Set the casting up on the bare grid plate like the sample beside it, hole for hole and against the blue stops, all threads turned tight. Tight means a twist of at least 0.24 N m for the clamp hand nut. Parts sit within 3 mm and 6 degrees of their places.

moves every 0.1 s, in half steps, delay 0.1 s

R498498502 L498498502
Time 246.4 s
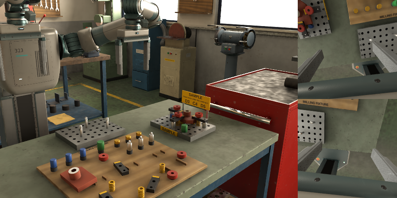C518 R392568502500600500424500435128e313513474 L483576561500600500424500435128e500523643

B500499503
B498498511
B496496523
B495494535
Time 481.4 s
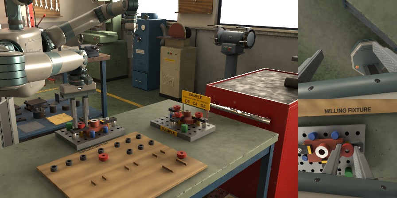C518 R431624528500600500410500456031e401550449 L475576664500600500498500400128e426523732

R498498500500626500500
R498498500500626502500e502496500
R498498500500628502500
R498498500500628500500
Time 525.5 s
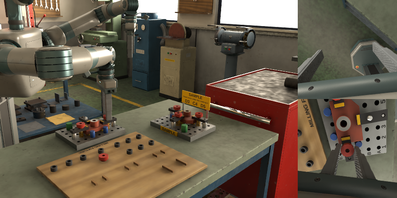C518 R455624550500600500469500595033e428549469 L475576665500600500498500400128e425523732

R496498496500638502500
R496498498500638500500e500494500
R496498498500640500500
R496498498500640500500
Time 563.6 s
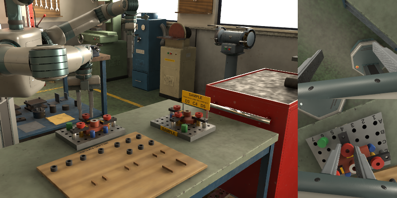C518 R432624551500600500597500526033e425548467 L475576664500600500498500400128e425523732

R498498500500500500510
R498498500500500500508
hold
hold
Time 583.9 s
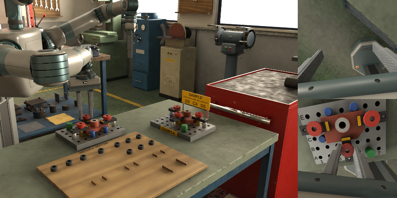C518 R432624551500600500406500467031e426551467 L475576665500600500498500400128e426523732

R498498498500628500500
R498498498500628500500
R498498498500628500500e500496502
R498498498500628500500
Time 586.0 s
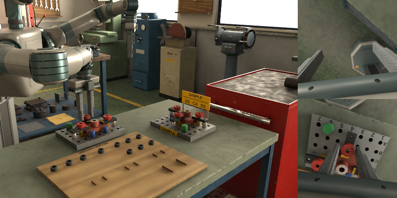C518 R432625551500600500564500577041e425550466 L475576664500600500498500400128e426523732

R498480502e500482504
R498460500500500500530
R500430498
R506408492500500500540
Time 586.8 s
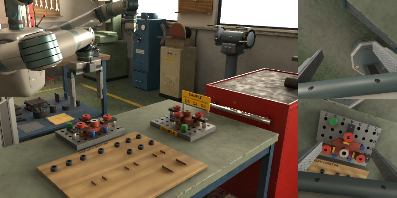C518 R436604547500600500564500577128e420539464 L475576665500600500498500400128e425523732

R521470477
hold
hold
R498498500
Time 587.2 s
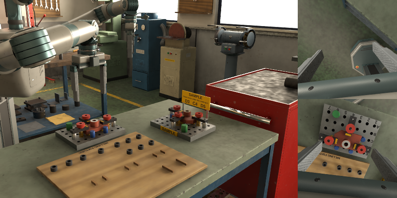C518 R440598543499600500564500577128e417536462 L475576664500600500498500400128e426523732

hold
hold
hold
hold
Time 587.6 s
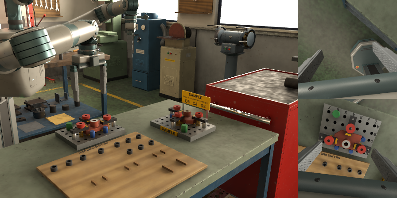C518 R440598543500600500564500577128e417536462 L475576664500600500498500400128e426523732

hold
hold
hold
hold
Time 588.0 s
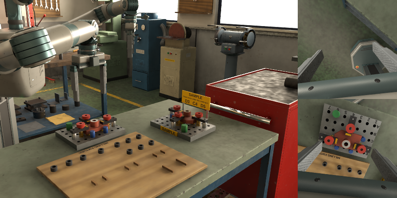C518 R440598543500600500564500577128e417536462 L475576664500600500498500400128e426523732

done
